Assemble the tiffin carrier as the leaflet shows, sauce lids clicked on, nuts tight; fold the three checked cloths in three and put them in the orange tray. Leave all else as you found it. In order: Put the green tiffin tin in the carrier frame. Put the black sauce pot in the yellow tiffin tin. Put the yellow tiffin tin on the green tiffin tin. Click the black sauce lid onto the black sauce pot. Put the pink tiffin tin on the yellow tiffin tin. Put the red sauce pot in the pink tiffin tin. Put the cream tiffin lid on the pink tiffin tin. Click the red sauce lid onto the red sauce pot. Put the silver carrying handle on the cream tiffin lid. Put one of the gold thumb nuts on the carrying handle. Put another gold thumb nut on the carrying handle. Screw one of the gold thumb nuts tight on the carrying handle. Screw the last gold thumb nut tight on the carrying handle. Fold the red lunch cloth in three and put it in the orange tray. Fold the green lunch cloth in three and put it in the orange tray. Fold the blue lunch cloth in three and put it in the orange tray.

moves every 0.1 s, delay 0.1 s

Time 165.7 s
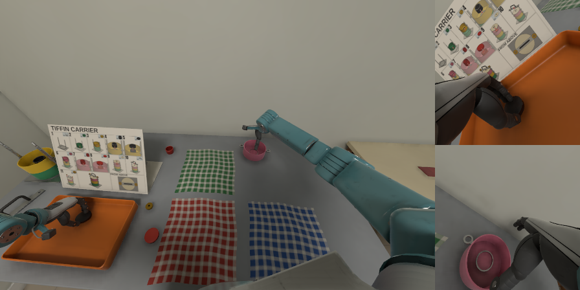C544 R554631397500600500525500597096t516464606i521629607m504630608e584577309 L367650302500600500507500400035t515481625i521436624m504426626e373553225 E485544

Lt500501500i500498500m500498500
Lt500502500i500497500m500497500
Lt500503500i500496501m500496500
Lt500507500i500485501m500493499
Lt500512500i500476501m500489499
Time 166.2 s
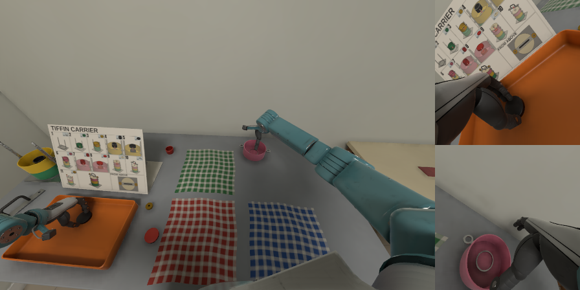C544 R554631397500600500525500597096t516464606i521629607m504630608e584577309 L367651302500600500507500400040t515483625i521434624m504423626e373553225 E485544

Lt500509500i500474500m500492499
Lt500505500i501480499
Li500494499
Li500505500
Li500508501
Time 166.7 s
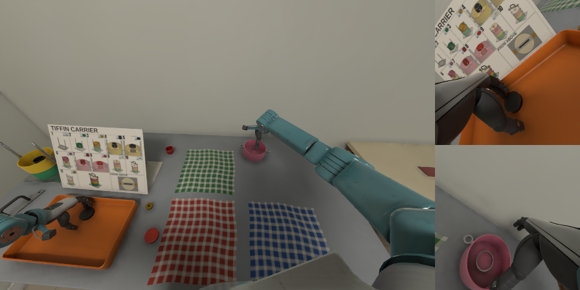C544 R554631397500600500525500597096t516464606i521629607m504630608e584577309 L368651302500600500507500400070t515494625i521405625m504413625e373553225 E485544

hold
hold
R500504500
R499508500
R499514500
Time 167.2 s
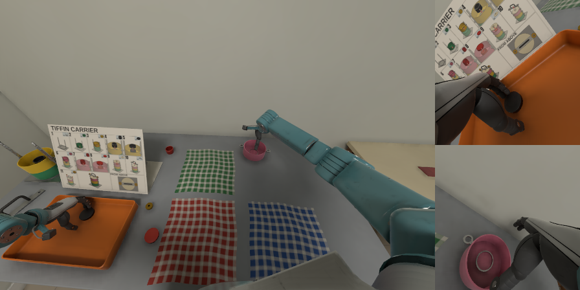C544 R554631397500600500525500597096t516464606i521629607m504630608e584577309 L367651302500600500507500400066t515494625i521413626m504413625e373554225 E485544

R499518499
R499520499
R499520499
R499519500
R499518500
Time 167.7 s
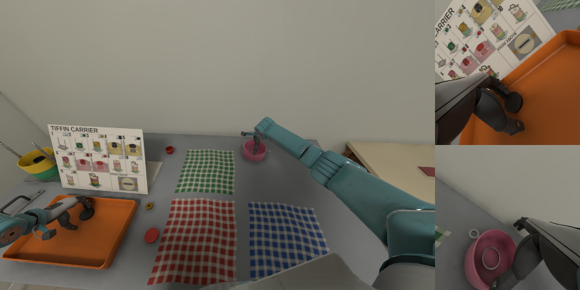C544 R553641396500600500525500597096t516464606i521629607m504630608e579580308 L367651302500600500507500400066t515494625i521413626m504413625e373554225 E485544

R499515500
R500512499
hold
R500502500
hold
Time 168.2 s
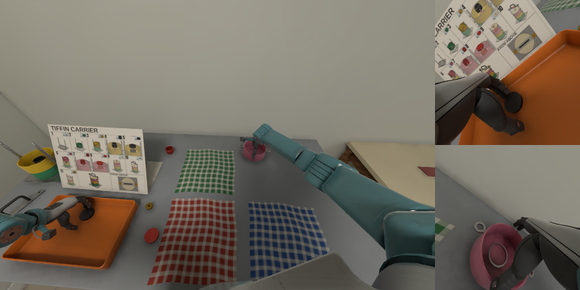C544 R553647396500600500525500597096t516464606i521629607m504630608e577582308 L368651302500600500507500400066t515494625i521413626m504413625e373554225 E485544

hold
hold
Rt500505505i500495504m500495504
hold
Ri500495504m500495504
Rt500503503i500495504m500496504
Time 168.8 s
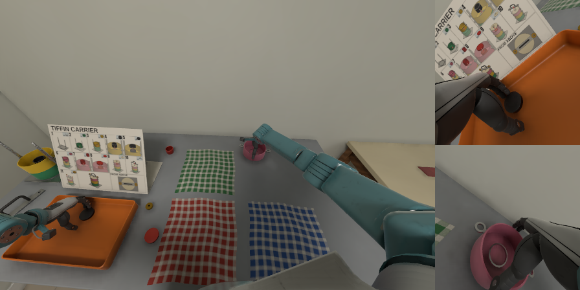C544 R553647396500600500525500597096t515467610i521625611m504626612e577581308 L367651302500600500507500400066t515494625i521413626m504413625e373554225 E485544

Rt500503503i500496504m500496504
Rt500503503i500496504m500496504
Rt499503502i500495504m500495504
Rt499503502i500493505m500494504
Rt500503502i500493505m500494504
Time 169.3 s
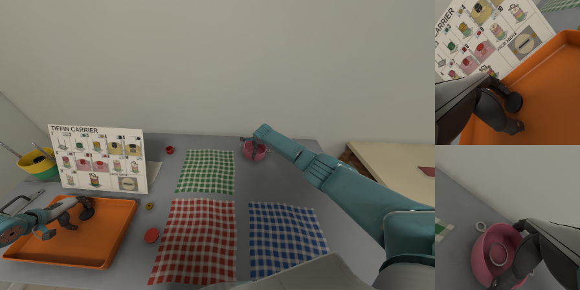C544 R553647396500600500525500597096t515472614i521619617m504619618e577581308 L367651302500600500507500400066t515494625i521413626m504413625e373554225 E485544

Rt500498499i500498501m500494504
Rm500495503
Rm500495503
Rt500499499m500495503
Rt500501500i500498501m500499500
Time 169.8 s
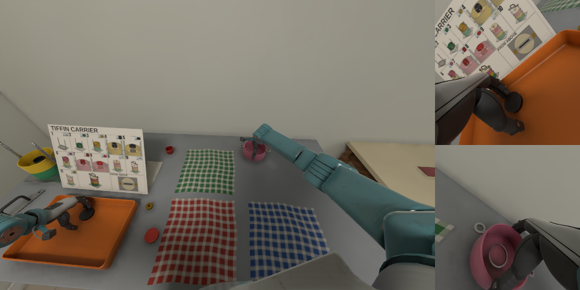C544 R553647396500600500525500597096t515470613i521617618m504612623e577581308 L367651302500600500507500400066t515494625i521413626m504413625e373554225 E485544

Rt500510505i500491504m500497500
Rt500521509i499484505m500493500
Rt501528511i499480506m500489501
Rm500489502
Rt500525509i499481506m500487503
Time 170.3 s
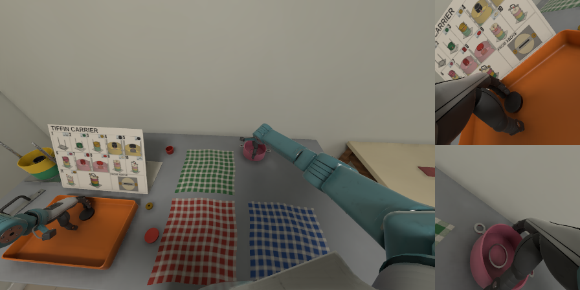C544 R553647396500600500525500597096t516476616i521612619m504611622e577581308 L368651302500600500507500400066t515494625i521413626m504413625e373554225 E485544

hold
Rt499523507i499480506m501486502
hold
hold
R500497500
R500491500
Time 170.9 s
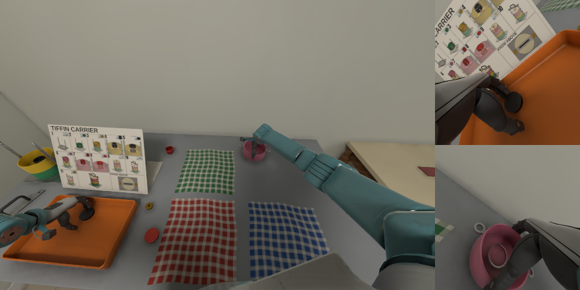C544 R553647397500600500525500597096t516477617i521612620m504610623e577582308 L367651302500600500507500400066t515494625i521413626m504413625e373554225 E485544

R500482500t498522506
R500474499
R499470496e516491500
R496469492e518491499
R493472484500498500500t498520506e520495495
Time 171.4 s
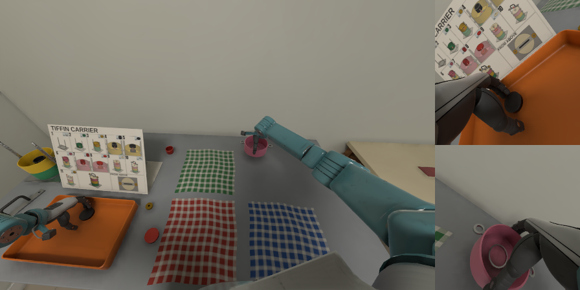C544 R553634395500600500525500597096t516478618i522612620m504611623e584578308 L367651302500600500507500400066t515494625i521413626m504413625e373554225 E485544

R491478477500496500500e521498492
R490483473500496500500
R489485471499497500500
R489486471499497500500
R489486471500497500500t498519506m501485502
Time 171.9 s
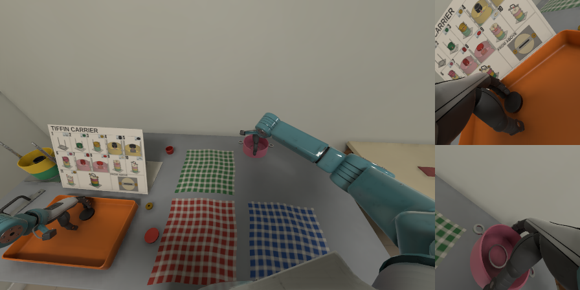C544 R548625381500600500519500598096t516478618i522612620m504610623e594578303 L367651302500600500507500400066t515494625i521413626m504413625e373554225 E485544

R489486471500497500500
R488486470499496500500
R489486470499496500500
R489486471499497500500
R489486471500497500500
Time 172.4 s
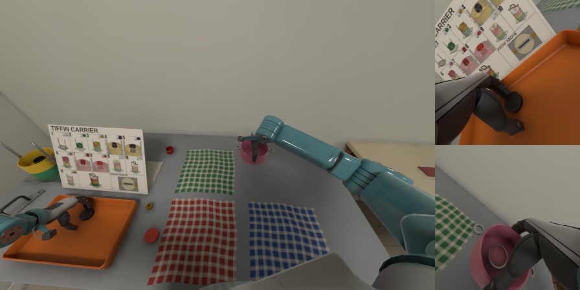C544 R543618366501600500514500599096t515477618i522612620m504610623e599578300 L368651302500600500507500400066t515494625i521413626m504413625e373554225 E485544

R488486471500497500500t497519505i498480505
R489486471499497500500e505497499
R489486471499497500500e504496500
R489486471499496500500
R488486471500496500500t498517505i498479506m502484502
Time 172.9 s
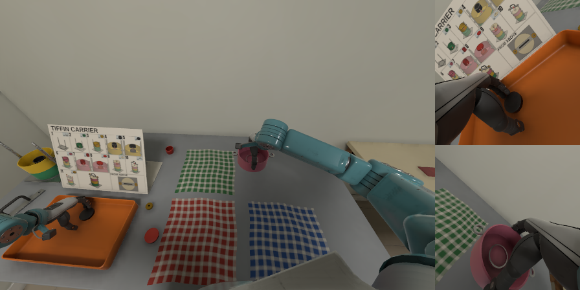C544 R537610349500600500507500600096t515478618i522612620m504611623e602577299 L367651302500600500507500400066t515494625i521413626m504413625e373553225 E485544

R490487474500497500500
R491489477499498500500
R493492483499498500500
R495494489
R498497494t498516505
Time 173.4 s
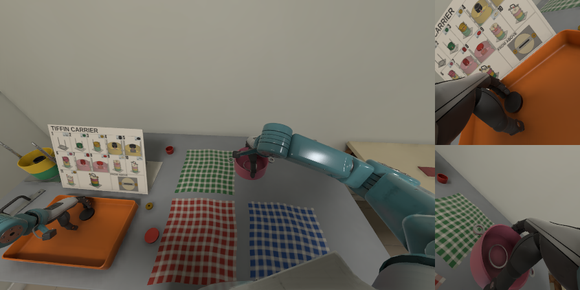C544 R533605339500600500503500600096t515478618i522612620m504610624e601578299 L367651302500600500507500400066t515494625i521413626m504413625e373554225 E485544

hold
hold
hold
L501500502
Rt498515505 L501500504
L501500507
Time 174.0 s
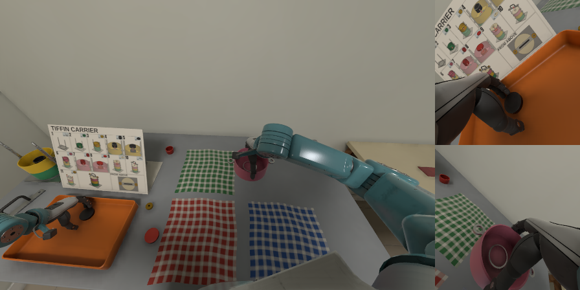C544 R533605338500600500503500600096t515477618i522612620m504610624e601578299 L368651302500600500507500400066t515494625i521413626m504413625e373554226 E485544

L501500509
L501502509
L501504507e502506505
L501505504
L501505501
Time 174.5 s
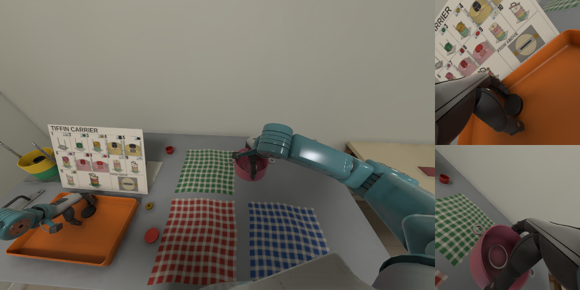C544 R533605338500600500503500600096t515477617i522611621m504610624e601578300 L368652306500600500507500400066t515494625i521413626m504413625e374556229 E485544

L500503500
hold
Rt498515505
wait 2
L500501500
L500502500
L500503500
L500504500t500498500i500502500m500501500
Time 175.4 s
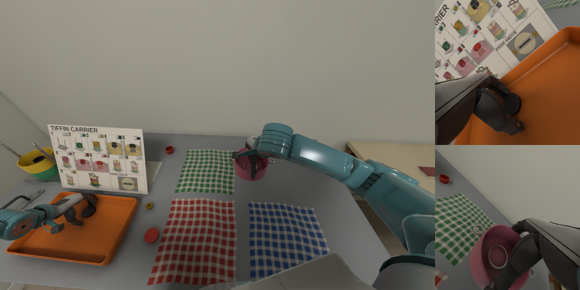C544 R533604338500600500503500600096t515476617i522611621m504610624e601578299 L368653306499600500507500400066t515494625i521413626m504413625e375556230 E485544

Lt500493500i500504500m500502500
L500505499t500491500i500505500m500503500
Lt500492500m500502500
Lt500494500i500502500m500501500
Lt501497500i500501500m500499500
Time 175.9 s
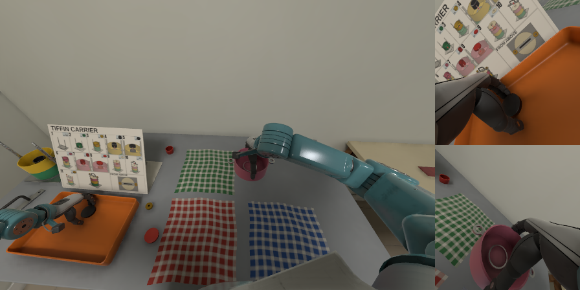C544 R533605338500600500503500600096t515476617i522611621m504610624e601578300 L368653307500600500507500400061t515491625i521416625m504415625e375556230 E485544

Rt499515505i497478505m502484502 Lt500499500i500499500
hold
Lt500501500m500499500
hold
Li500498500m500499500
hold
Lt500502500
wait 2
Lt501495500i500504500m500504500
Lt501488500i500509500m500506500
